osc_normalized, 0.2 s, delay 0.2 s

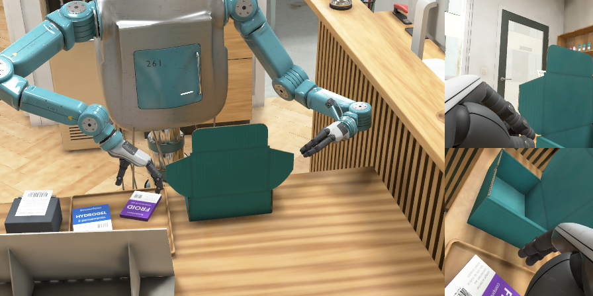R 416 -152 880, 1 -1 -100, 49 87 0, 96, tips 15 -13 123, 21 104 125, 4 103 125. L 452 315 928, 3 -87 -49, -83 25 -50, 0, tips 15 -41 124, 21 -51 126, 4 -50 125. Base. Camera 1937 -327 1913, -83 22 -52, 27 96 -1

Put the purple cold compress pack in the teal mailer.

[-0.001, -0.003, 0.000, 0.000, 0.000, 0.000, -0.93, 0.000, -0.002, -0.002, 0.006, 0.011, -0.004, -0.006, 0.004, 0.000, 0.000, 0.000, 0.000, 0.000, 0.000, 0.000, 1.00, 0.000, 0.000, 0.000, 0.000, 0.000, 0.000, 0.000, 0.000, 0.000, 0.000, 0.000, 0.000]
